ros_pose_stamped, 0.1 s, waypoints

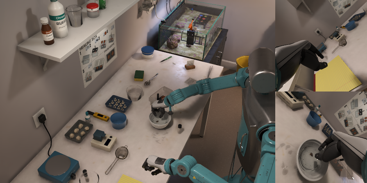R 603 -159 74, 1 -9 -100, 93 -36 4, 6, tips 15 31 124, 16 61 126, 6 43 74. L 600 324 196, 30 -11 -95, -89 33 -32, 9, tips 15 -30 124, 15 -64 125, 7 -44 74. Base. Camera 530 1102 1288, 12 -77 -63, -99 -14 -2
right_pose: {position: {x: 0.6027, y: -0.1586, z: 0.0743}, orientation: {x: 0.825, y: 0.564, z: -0.021, w: 0.038}}
right_gripper: {position: 0.0063}
right_thumb: {thumb_x: 0.0152, thumb_y: 0.0311, thumb_z: 0.1242}
right_index: {index_x: 0.0157, index_y: 0.0615, index_z: 0.1256}
right_middle: {middle_x: 0.0058, middle_y: 0.0434, middle_z: 0.0742}
left_pose: {position: {x: 0.5996, y: 0.3241, z: 0.1963}, orientation: {x: -0.565, y: 0.809, z: -0.133, w: 0.093}}
left_gripper: {position: 0.0090}
left_thumb: {thumb_x: 0.0153, thumb_y: -0.0298, thumb_z: 0.1242}
left_index: {index_x: 0.0153, index_y: -0.0637, index_z: 0.1254}
left_middle: {middle_x: 0.0066, middle_y: -0.0440, middle_z: 0.0743}
base: {forward: 0.0000, left: 0.0000, turn_left: 0.000}

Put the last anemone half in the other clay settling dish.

right_pose: {position: {x: 0.6024, y: -0.1584, z: 0.0506}, orientation: {x: 0.826, y: 0.562, z: -0.017, w: 0.029}}
right_thumb: {thumb_x: 0.0153, thumb_y: 0.0311, thumb_z: 0.1242}
right_index: {index_x: 0.0154, index_y: 0.0609, index_z: 0.1256}
right_middle: {middle_x: 0.0057, middle_y: 0.0433, middle_z: 0.0742}
left_pose: {position: {x: 0.6002, y: 0.3242, z: 0.1959}, orientation: {x: -0.564, y: 0.809, z: -0.133, w: 0.094}}
left_gripper: {position: 0.0088}
left_thumb: {thumb_x: 0.0153, thumb_y: -0.0296, thumb_z: 0.1243}
left_index: {index_x: 0.0154, index_y: -0.0629, index_z: 0.1256}
left_middle: {middle_x: 0.0065, middle_y: -0.0439, middle_z: 0.0742}
base: {forward: 0.0000, left: -0.0007, turn_left: 0.000}
